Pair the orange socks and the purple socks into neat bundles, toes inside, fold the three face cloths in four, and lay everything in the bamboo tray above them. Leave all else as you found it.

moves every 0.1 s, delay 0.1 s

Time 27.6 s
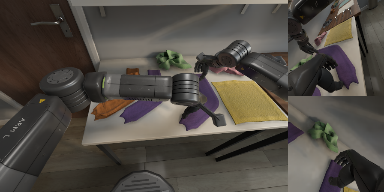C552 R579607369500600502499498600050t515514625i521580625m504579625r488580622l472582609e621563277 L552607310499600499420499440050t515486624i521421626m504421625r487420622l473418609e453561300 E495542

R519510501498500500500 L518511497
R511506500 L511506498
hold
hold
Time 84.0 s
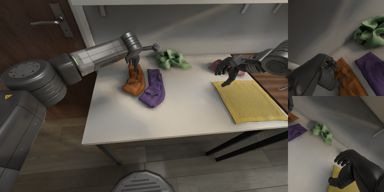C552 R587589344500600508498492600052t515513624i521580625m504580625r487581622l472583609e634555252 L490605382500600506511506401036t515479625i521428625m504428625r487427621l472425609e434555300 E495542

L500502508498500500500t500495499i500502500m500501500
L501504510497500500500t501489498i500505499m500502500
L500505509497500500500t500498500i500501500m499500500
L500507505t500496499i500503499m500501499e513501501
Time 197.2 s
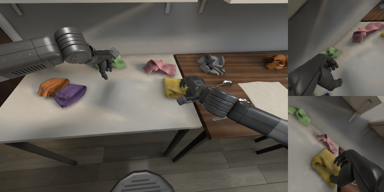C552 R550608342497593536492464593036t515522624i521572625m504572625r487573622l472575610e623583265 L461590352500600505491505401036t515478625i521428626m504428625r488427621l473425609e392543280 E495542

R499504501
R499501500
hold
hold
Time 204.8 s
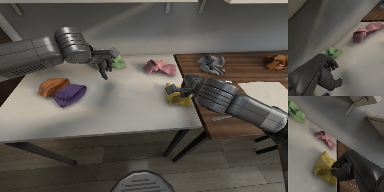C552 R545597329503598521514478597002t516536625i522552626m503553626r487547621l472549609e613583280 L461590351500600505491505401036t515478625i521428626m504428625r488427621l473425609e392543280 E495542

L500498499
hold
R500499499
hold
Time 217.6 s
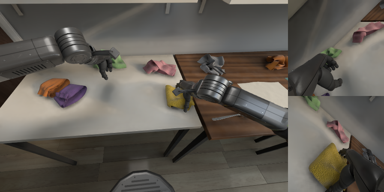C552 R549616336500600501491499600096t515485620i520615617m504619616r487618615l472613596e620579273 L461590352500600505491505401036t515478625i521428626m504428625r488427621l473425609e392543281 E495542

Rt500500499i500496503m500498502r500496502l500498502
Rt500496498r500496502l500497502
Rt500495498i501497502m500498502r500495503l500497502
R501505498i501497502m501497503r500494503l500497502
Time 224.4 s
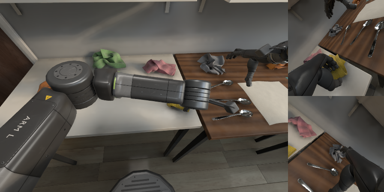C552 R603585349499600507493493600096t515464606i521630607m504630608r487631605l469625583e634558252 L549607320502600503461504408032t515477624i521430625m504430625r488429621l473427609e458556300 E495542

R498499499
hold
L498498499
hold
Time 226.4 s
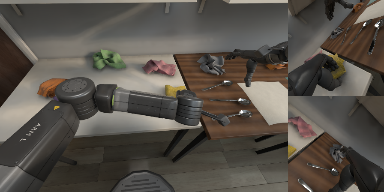C552 R603585350499600507493493600096t515464606i521630607m504630608r487631605l469625583e634558252 L548613320507599515461516410031t515477624i521430625m504430625r488429621l473428609e455568299 E495542

Li500504500r500504500l500505500
L500500500t500497500i500504500m500504500r500504500l500505500
L500501500t500497500i500504500m500504500r500504500l500505500
L500501500i500504500m500504500r500504500l500505500
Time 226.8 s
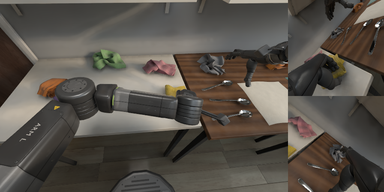C552 R603585350499600507493493600096t515464606i521630607m504630608r487631605l469625583e634558252 L549613321507599515461516410023t515472624i521435625m504434625r488434621l472434609e456568299 E495542

L499501500t500497500i500505500m500504500r500504500l500506500
L499501500499500501500t500497500i500505500m500504500r500504500l500506500
L499501500t500497500i500505500m500504500r500504500l500506500
L500501500t500496500i500505500m500504500r500505500l500506500
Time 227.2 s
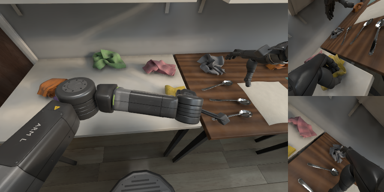C552 R603585350499600507493493600096t515464606i521630607m504630608r487631605l469625583e634558252 L549613322506599515460516410015t516470624i521441625m504438625r488438621l472441610e456568299 E495542

L500501500i500505500m500504500l500506500
L500501500t499496500i500506500m500504500r499505500l500506500
Lt499495500i500506500m500504501r500505500l500506500
L499502500i500507499m500504500r500505500
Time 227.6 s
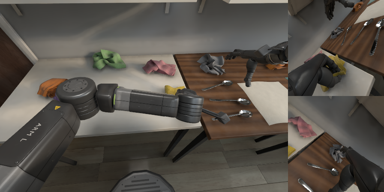C552 R603585350499600507493493600096t515464606i521630607m504630608r487631605l469625583e634558252 L549613322506599515460516410009t515468625i521446626m504441625r487443622l472449610e456568299 E495542

Lt500493500i500508498m500505500r500506500
Lt500497499i500505498m500501499r500507499
Lt501485495i499509497m500504498r500508499
Lt502473490i498514494m501507497
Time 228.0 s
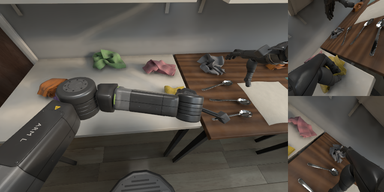C552 R603585350499600507493493600096t515464606i521630607m504630608r487631605l469625583e634558252 L549613322506599515460516410006t515467625i522449626m504444625r487449622l472451610e456568299 E495542

Lt504465485i497519492m501509497
Lr501505497
L499502498m500508497r501505498
Lt503466485m500508497
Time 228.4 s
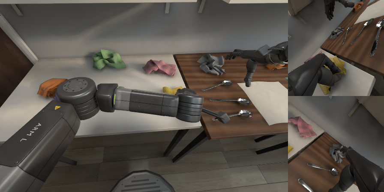C552 R603585350499600507493493600096t515464606i521630607m504630608r487631605l469625583e634558252 L549613322506599515460516410003t516466625i522450626m504446625r487453621l472451610e456568299 E495542

Lr501503499
Lt503465485
L498500499499499500500r501503499
L497496499i497519491r500502499
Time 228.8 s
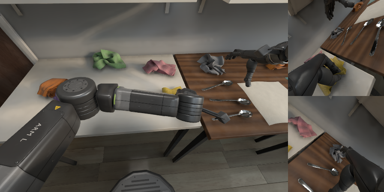C552 R603585350499600507493493600096t515464606i521630607m504630608r487631605l469625583e634558252 L549613322506599514461516409003t516466625i522450626m504446625r488454621l472451610e456568299 E495542

L496492499499498500500m501508496
L494487499498497500500r500502499
L493484499498496500500
L492482499499496500500
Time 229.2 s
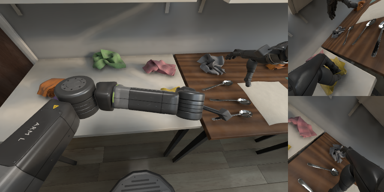C552 R603585350499600507493493600096t515464606i521630607m504630608r487631605l469625583e634558252 L547609322505599513464514408003t516465625i522448626m504446625r488455621l472451610e455566299 E495542

L491483499499495501500
L490483500499495501500
L489484500498495500500
L487486500498494500500e495488502
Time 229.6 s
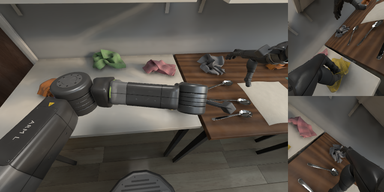C552 R603585350499600507493493600096t515464606i521630607m504630608r487631605l469625583e634558252 L544603322504599511470512405003t515465625i522448626m504446625r488455621l472451610e454563300 E495542

L485487501499494500500e494481503
L484488501499493501500e494478503
L484488501499493501500e494485502
L484489501499493500500e493489501
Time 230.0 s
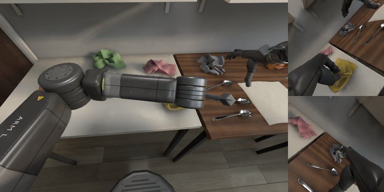C552 R603585349499600507493493600096t515464606i521630607m504630608r487631605l469625583e634558252 L538598323502600510479510403003t515465625i522448626m504446625r488455621l472451610e452556301 E495542

L483490501499494500500e492485501
L483492501499494500500e491482501
L484494501499494500500e493487500
L485495501499494501500
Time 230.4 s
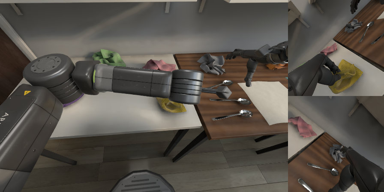C552 R603585349499600507493493600096t515464606i521630607m504630608r487631605l469625583e634558252 L532595324502600509487509401003t515465625i522448626m504446625r488455621l472451610e448551301 E495542

L488496500499495501500
hold
hold
hold
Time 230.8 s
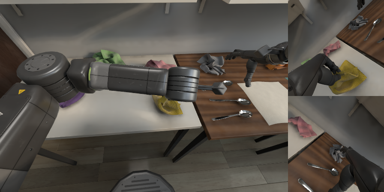C552 R603586350499600507493493600096t515464606i521630607m504630608r487631605l469625583e634558252 L529595324501600508491508401003t515465625i522448626m504446625r488455621l472451610e446550301 E495542

L499499499
Rt502501502i500501500
Rt526518510i501504498m500503501r500501500
Rt556549508i503506496m500507501r499503499l499500500
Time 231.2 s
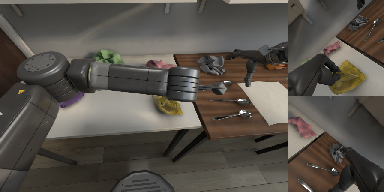C552 R603585350499600507493493600096t522467609i521631607m504631608r487631605l469625583e634558252 L529595324500600508491508401003t515465625i522448626m504446625r488455621l472451610e446550301 E495542

Rt564582491i505511492m500518497r497509496l496499501
Rt537601468i505508494m501520493r496509496l493498502
Rt489594460i503505496m501512495r496509495l492498501
Rt472560472i501502497
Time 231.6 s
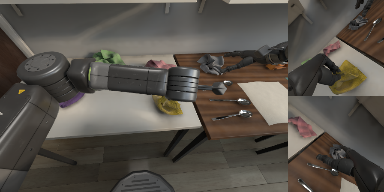C552 R603585350499600507493493600058t583575587i527641599m504653602r483642600l463623585e634558252 L529595324500600508491508401003t515465625i522448626m504446625r488455621l472451610e446550301 E495542

Rt478527486i499500500m500500499
Rt491503500i495484515m499485512r500496505l499500501
Rt494484511i490452529m499442523r502464521l501488510
Rt485468514i492421526m500404499r505416511l508444518
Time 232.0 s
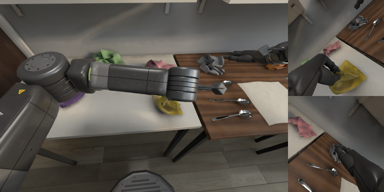C552 R603585350499600507493493600016t558597580i521625614m504632618r483634607l460620588e634558252 L529595324500600508491508401003t515465625i522448626m504446625r488455621l472451610e446550301 E495542

Rt473457506i496429512m502412464r507405469l516420491
Rt469460495i500451498m503451450r506438447l515435464
Rt479473494r503480458l513472462
Rt489489495m500499490l505496481
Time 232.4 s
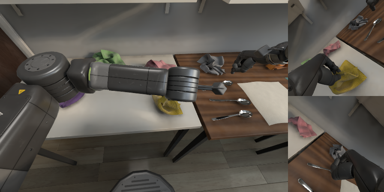C552 R603585350499600507493493600000t527549583i517551625m506544577r490541570l477539568e634558252 L529595324500600508491508401003t515465625i522448626m504446625r488455621l472451610e446550301 E495542

Rt496496498m500500497r500500496l501499494
R496499499500499500500i500501501l500500496 L499498499500500498500
R489501498500498500500t498497499 L497497500500500496500
R481502497500496501500i500498500 L496497500499500493500
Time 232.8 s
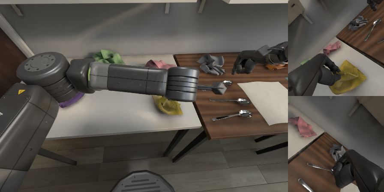C552 R602586350499600507492493599000t523545581i517550625m506544574r490541566l478538561e634558252 L529595324503600508491508401003t515465625i522448626m504446625r488455621l472451610e445551301 E495542

R475503496500495502500l500500499 L495496500499500492500
R472504496499495502500 L495496500499500491500
R468505496499494502500 L496496499499500489500
R467506496499494502500 L495497500498500488500
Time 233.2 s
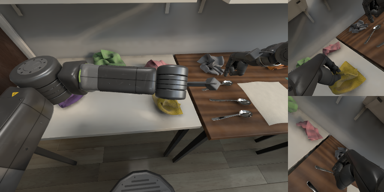C552 R591588348496600505485494599000t521544580i517547624m506544574r490541566l478538560e633560255 L528594324515599506492507401003t515465625i522448626m504446625r488455621l472451610e439554301 E495542

R465507495499494503500 L494496500498500488500
R464508494499494503500 L494496500498500489500
R463509493499494503500 L494496500498499488500
R463509493499494503500 L494497500498499488500
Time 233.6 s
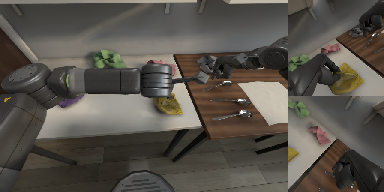C552 R578591347492600504477495597000t521544580i517547624m506544574r490541566l478538560e631563259 L526592325530595504494506400003t515465625i522448626m504446625r488455621l472451610e431559300 E495542

R463510493499494504500 L494497500498499488500e481511495
R464510493499494504500 L494498499498500489500
R465511493499495504500 L494498499498499489500
R466511493499495504500 L494498499498499489500
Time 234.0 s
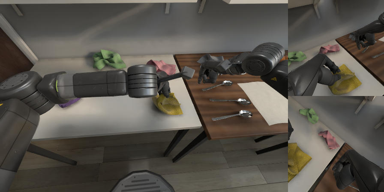C552 R564596344487599501470495595000t521544580i517547624m506544574r490541566l478538560e629567263 L525592325545589501495504400003t515465625i522448626m504446625r488455621l472451610e424564297 E495542

R467511493499495504500 L494497500499498490500
R469511492499495503500 L494498499498498491500
R471510492499496503500 L495498499498499491500
R474509493499497503500 L495499499498499492500
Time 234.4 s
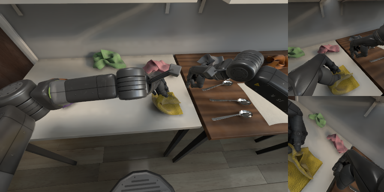C552 R551601341482598499464495593000t521544580i517547624m506544574r490541566l478538560e626572267 L524591325556583500498501400003t515464625i522448626m504446625r488455621l472451610e418569295 E495542

R477508494499497503500 L496499499499499493500
R482507495499498502500 L497499499499499495500
R489504497
R496500498500500501500
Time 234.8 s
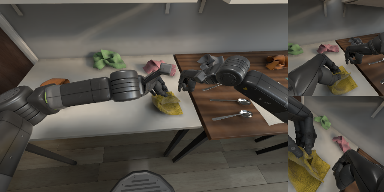C552 R544604340479598497462495592000t521544580i517547624m506544574r490541566l478538560e623575270 L523591325562579500499500400003t515464625i522448626m504446625r488455621l472451610e416572293 E495542

hold
R500498499
R499499499
R497501498500500499500
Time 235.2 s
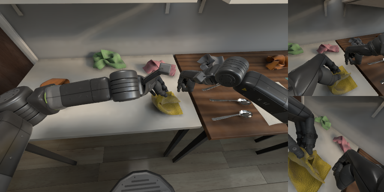C552 R544604340479598497462494592000t521544580i517547624m506544574r490541566l478538560e624575270 L523591325562579500499500400003t515464625i522448626m504446625r488455621l472451610e416572293 E495542

R494504496501500498500
R491507494501500498500
R489509493501500498500
R490510494
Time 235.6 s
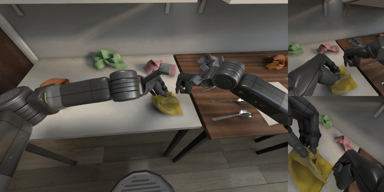C552 R542607338481598498462495592000t521544580i517547624m506544574r490541566l478538560e622576271 L523591325562579500499500400003t515464625i522448626m504446625r488455621l472451610e416572293 E495542

R491511494
R492511495500500499500
R493510496
R495506497
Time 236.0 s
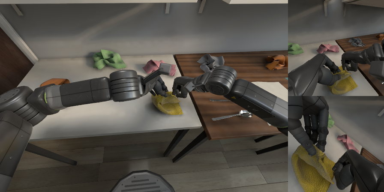C552 R539611337482598498461495592000t521544580i517547624m506544574r490541566l478538560e621579271 L523591325562579500499500400003t515464625i522448626m504446625r488455621l472451610e416572293 E495542

hold
R499499499
hold
hold
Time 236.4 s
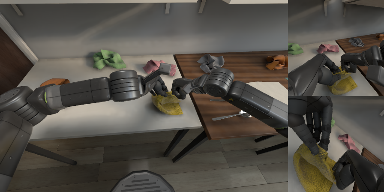C552 R538612336482598498461495592000t521544580i517547624m506544574r490541566l478538560e621579271 L523591325562579500499500400003t515464625i522448626m504446625r488455621l472451610e416572293 E495542

hold
hold
R499499499
R499500499
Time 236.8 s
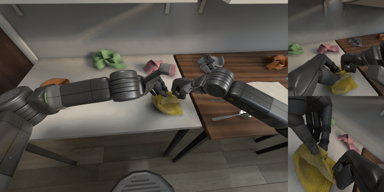C552 R538612336482598498461495592000t521544580i517547624m506544574r490541566l478538560e621579271 L523591325562579500499500400003t515464625i522448626m504446625r488455621l472451610e416572293 E495542

R499501498
R500501498
R500501498
hold
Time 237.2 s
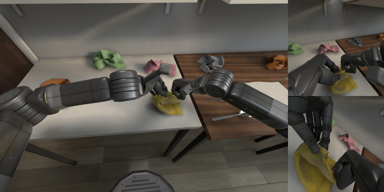C552 R538613336482598498461495592000t521544580i517547624m506544574r490541566l478538560e621579271 L523591325562579500499500400003t515464625i522448626m504446625r488455621l472451610e416572293 E495542

R499501498
hold
hold
R499500499
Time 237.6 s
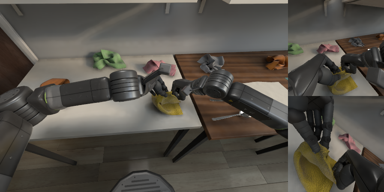C552 R538613336482598498461495592000t521544580i517547624m506544574r490541566l478538560e621580271 L523591325562579500499500400003t515464625i522448626m504446625r488455621l472451610e416572293 E495542

Ri500499500
hold
Ri500501500
Ri500501500 L497499499500500499500
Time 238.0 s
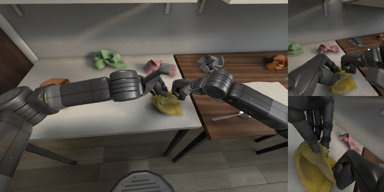C552 R538614336482598498461495592000t521544580i517547624m506544574r490541566l478538560e621580271 L523591325562579500499500400003t515464625i522448626m504446625r488455621l472451610e416572293 E495542

R500500499 L493499498500499497500
L489499498500499495500
L487499497500499493500e482507490
R499500499 L485500497500499493500
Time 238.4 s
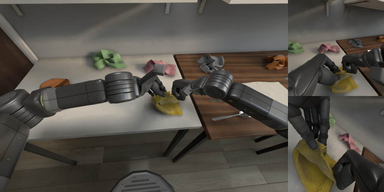C552 R539614336482598498461495592000t521544580i518545624m506544574r490541566l478538560e621580270 L520591325566575500500500400003t515464625i522448626m504446625r488455621l472451610e411574291 E495542

Ri499503501 L484500496500498492500
L483500496500498492500
Ri499504501 L482500496501498493500
L482500495501498493500
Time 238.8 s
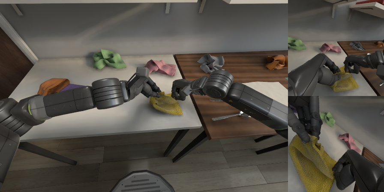C552 R539614336482598498461495592000t521544580i518546624m506544574r490541566l478538560e621580271 L514591323573568502503500400003t515464625i522448626m504446625r488455621l472451610e404578285 E495542

Ri499504501 L482501495500498494500
L482503495500498494500
R500500498i499505502 L483504496500498495500
L484505495500498495500
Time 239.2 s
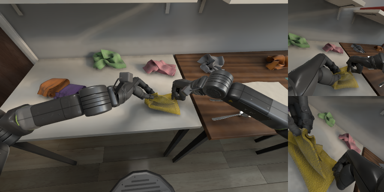C552 R539614336482598498461495592000t521544580i517546624m506544574r490541566l478538560e621580270 L508592322578562504506500400002t514464625i522448626m504446625r488455621l472451610e396582278 E495542

Ri499505502 L485505495500498496500e484504484
R499501500 L487506495500499496500
R499501500i499504501 L489505496501499497500
L491504497501499498500r501502499
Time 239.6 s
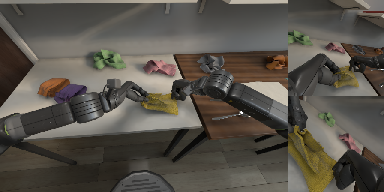C552 R539614336482598498461495592000t521544580i517547624m506544574r490541566l478538560e621580271 L503594321581558506508500400002t514464625i522448626m504446625r488454621l472451610e391584272 E495542

L495501497500499499500
L498500498
Ri499506502
hold
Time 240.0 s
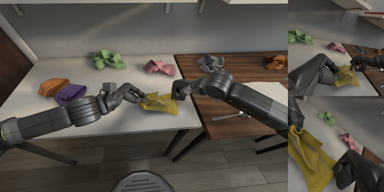C552 R539614336482598498461495592000t521544580i517547624m506544574r490541566l478538560e621580271 L502595320582557507508500400002t514464625i522448626m504446625r488454621l472451610e390585270 E495542

hold
hold
L496499499
L492500498
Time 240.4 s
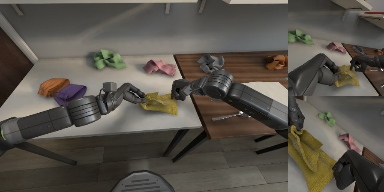C552 R538614336482598498461495592000t521544580i517548625m506544574r490541566l478538560e621580271 L501595320582557507508500400002t514464625i522448626m504446625r488454621l472451610e390585270 E495542

L489500498
L487501497
Ri499504501 L487502497
L486503496
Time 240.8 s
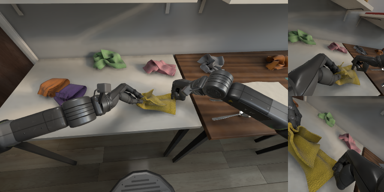C552 R538614336482598498461495592000t521544580i517548625m506544574r490541566l478538560e621580271 L497596320582557507508500400003t514464625i522448626m504446625r488454621l472451610e386584266 E495542

L486503496
L486503496
Ri499503501 L486504496
L486505495500501501500
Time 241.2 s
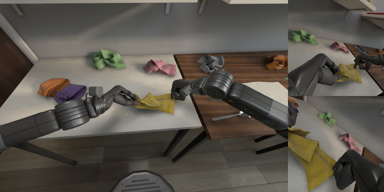C552 R538614336482598498461495592000t521544580i517549625m506544574r490541566l478538560e621580271 L492597318582557507508500400003t515464625i522448626m504445625r488454621l472451610e382583261 E495542

L486506495500501502500
L488506495500500503500m500509496e491492491
L489507496500500504500e493492494
L489506496500500505500
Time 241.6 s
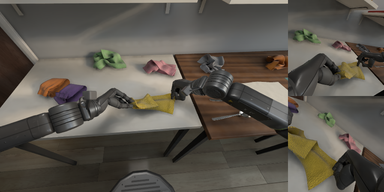C552 R538614336482598498461495592000t521544580i517549625m506544574r490541566l478538560e621580271 L487600317580560507508500400003t514464625i522448626m504444626r489456620l472451610e379580258 E495542

Ri500502500 L490507496500500505500
R501500499 L491507496500500505500
L492507496499500505500
L493505497499500505500
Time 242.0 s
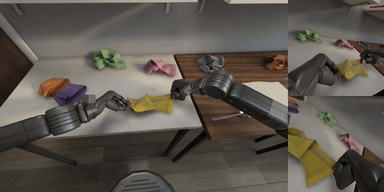C552 R538614336482598498461495592000t521544580i517549624m506544574r490541566l478538560e622580271 L484604316576564506508500400003t514464625i522448626m503443627r489456620l472451610e377579256 E495542

Ri499501500 L496503498
Ri499500500
R501501500i500498500 L499499499500500501500
Ri500496499
